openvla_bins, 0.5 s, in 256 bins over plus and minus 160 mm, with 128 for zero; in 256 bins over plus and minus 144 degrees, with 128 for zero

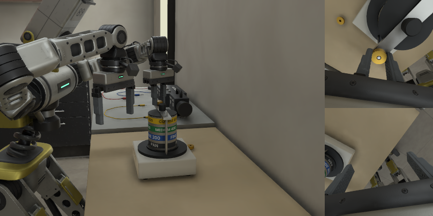R -128 18 886, 0 97 26, -57 21 -79, 110. L -14 -25 1212, 0 97 25, -77 16 -62, 27. Base. Camera 1298, 0 -97 -26

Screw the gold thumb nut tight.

128 128 128 128 128 128 255 128 128 128 128 128 128 126 128 128 128
